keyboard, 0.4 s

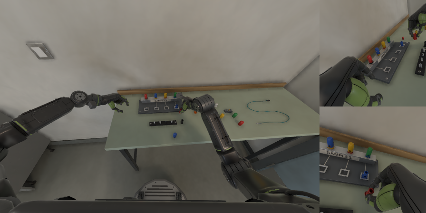R 135 506 418, -29 95 6, 22 1 98, 2, tips 15 35 124, 16 60 125, 6 44 66, -10 42 59, -22 40 54. L -214 486 420, 45 89 0, -58 29 -76, 22, tips 15 -21 124, 15 -73 125, 6 -44 74, -10 -40 66, -21 -39 60. Base. Camera 579, 0 75 66, 100 0 0

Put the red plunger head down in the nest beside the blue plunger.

R> a64 f7 w48 e11 x2
